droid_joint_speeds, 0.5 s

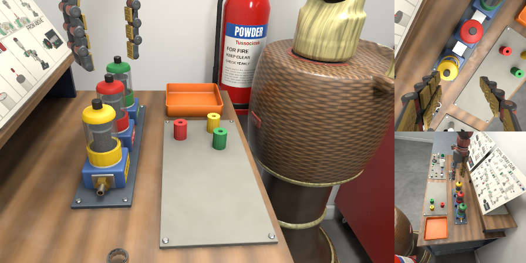R joints -20 15 18 90 0 56 87, 584 202 1102, 0 0 -100, -92 -39 0, 67. Torso joints 266. Camera 580 672 1242, -25 -81 -53, -96 27 3

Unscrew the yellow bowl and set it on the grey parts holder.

[-0.01, 0.13, 0.03, -0.08, 0.00, -0.07, 0.68, 0.49, 0.000]
